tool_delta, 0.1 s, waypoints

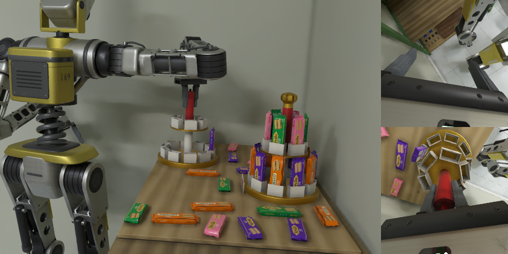R 7 220 1459, 0 100 0, -84 0 -54, 29. L -471 431 1566, 57 78 -25, -71 32 -62, 110. Base. Camera 1292, 1 20 98, 100 -4 0

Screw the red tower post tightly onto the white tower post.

R500500500500500499510 L500500500
